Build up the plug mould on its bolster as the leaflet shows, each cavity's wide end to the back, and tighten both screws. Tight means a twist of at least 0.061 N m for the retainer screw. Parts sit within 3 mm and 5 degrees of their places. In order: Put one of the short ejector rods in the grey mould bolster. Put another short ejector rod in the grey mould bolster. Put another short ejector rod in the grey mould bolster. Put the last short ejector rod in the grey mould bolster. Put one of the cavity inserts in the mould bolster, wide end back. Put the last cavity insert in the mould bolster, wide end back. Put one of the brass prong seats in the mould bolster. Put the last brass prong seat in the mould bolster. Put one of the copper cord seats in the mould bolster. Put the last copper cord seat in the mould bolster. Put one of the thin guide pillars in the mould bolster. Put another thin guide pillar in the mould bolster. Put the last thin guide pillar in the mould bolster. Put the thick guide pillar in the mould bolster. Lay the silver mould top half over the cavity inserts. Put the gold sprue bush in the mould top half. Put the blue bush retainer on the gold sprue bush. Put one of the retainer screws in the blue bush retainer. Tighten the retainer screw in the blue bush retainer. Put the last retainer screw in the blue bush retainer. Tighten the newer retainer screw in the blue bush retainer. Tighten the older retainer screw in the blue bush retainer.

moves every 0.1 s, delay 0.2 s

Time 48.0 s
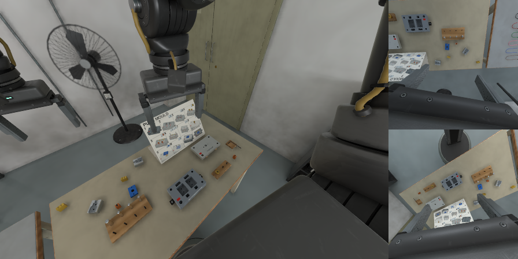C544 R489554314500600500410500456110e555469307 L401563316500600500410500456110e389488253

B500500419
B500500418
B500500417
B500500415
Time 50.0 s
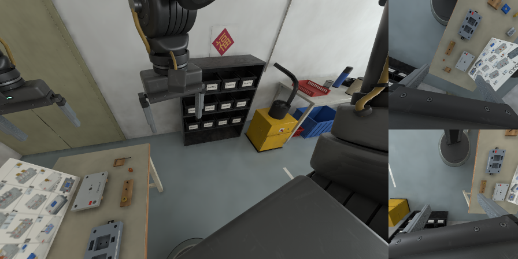C544 R489554314500600500410500456110e555469307 L401563316500600500410500456110e389488253

B502500497
B512500500
B527500500
R498501505 B541500501
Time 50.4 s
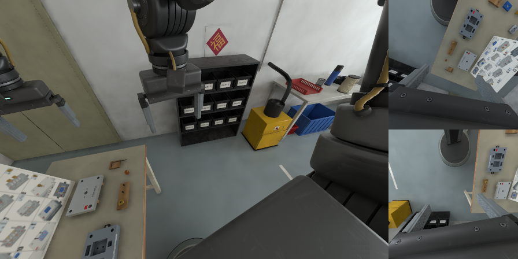C544 R489554314500600500410500456110e554469309 L400563316500600500410500456110e388488255

L496504509 B551500501
B554500500
B553500500
B545500500
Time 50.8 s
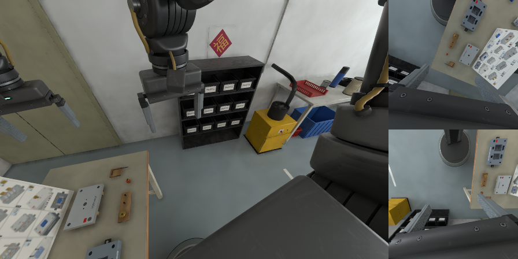C544 R489554313500600500410500456110e555469306 L400563315500600500410500456110e389488252

B533500500
B518500500
B505500503
L503497495 B499500510
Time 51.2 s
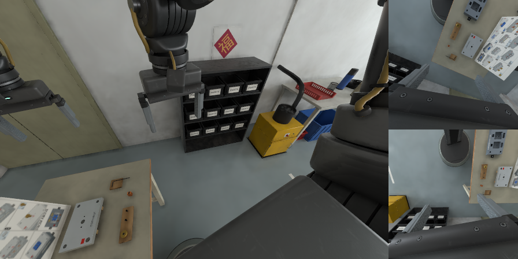C544 R489554313500600499410500456110e556469306 L401564315500600499410500456110e389488252

B499500520
B500500531
L496502501 B500500541
R496501502 B500500549
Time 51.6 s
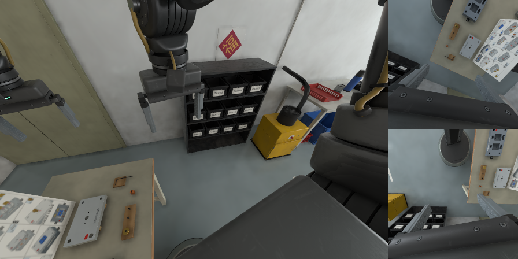C544 R489554314500600500410500456110e554469308 L400563316500600500410500456110e388488254

B500500557
B500500564
B500500569
R500499498 L500499498 B500500575
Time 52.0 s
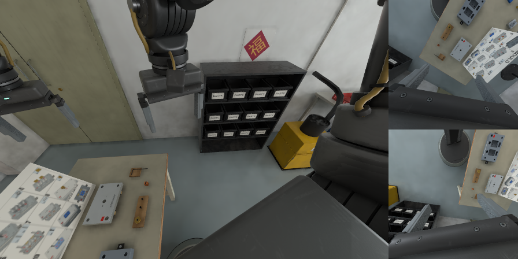C544 R489554314500600500410500456110e555469307 L400563315500600500410500456110e389488253

B500500577
B500500579
B500500580
B500500579
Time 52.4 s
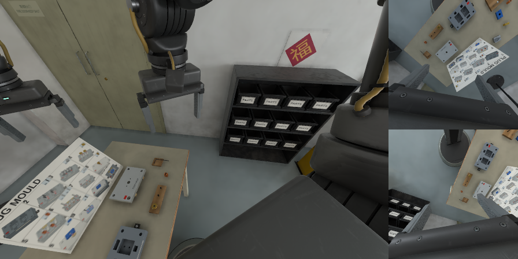C544 R488554313500600500410500456110e555469307 L400563315500600500410500456110e388488253

L501499498 B500500576
B500500573
B500500569
B500500564
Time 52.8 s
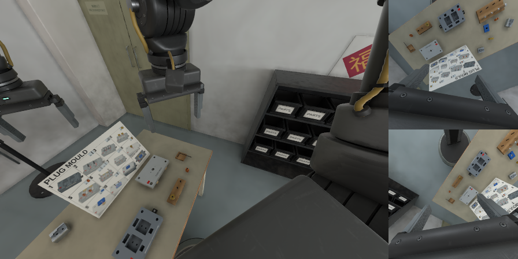C544 R488554313500600500410500456110e555469307 L400563315500600500410500456110e388488253

B500500556
R501500500 B500500549
L501499500 B500500539
R502500500 L502499501 B500500530
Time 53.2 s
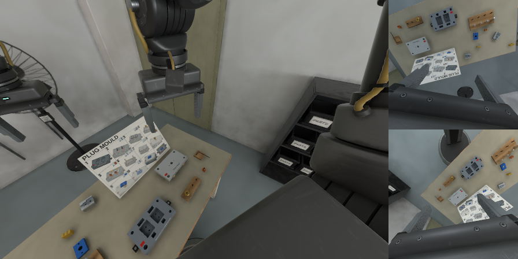C544 R489554313500600500410500456110e555469307 L400563315500600500410500456110e388488253

B500500519
R502500501 L502500501 B500500509
R502500501 L502500502
L502500501
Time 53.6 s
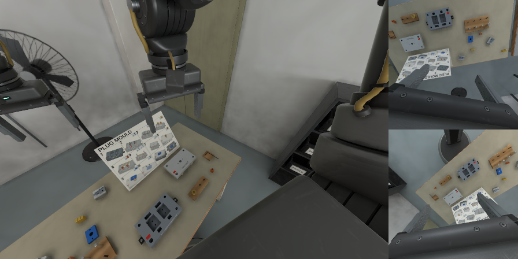C544 R489554314500600500410500456110e555469307 L400563315500600500410500456110e389488253

hold
hold
hold
R503508501500505500500 L500508495500506500460
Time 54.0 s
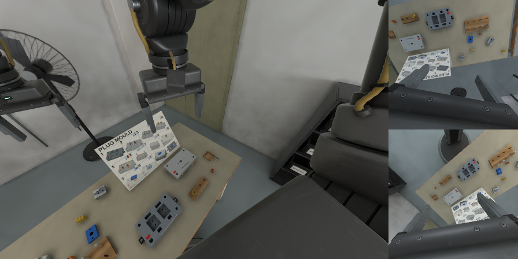C544 R489554314500600500410500456110e555469307 L400563315500600500410500456110e388488253

R507518504500512500500 L502518490500513500460
R514535509500522500500 L503534483500524500460
R519548512500531500500 L504546476500534500460
R523558514500537500500e502523533 L504556471500540500460e474519491
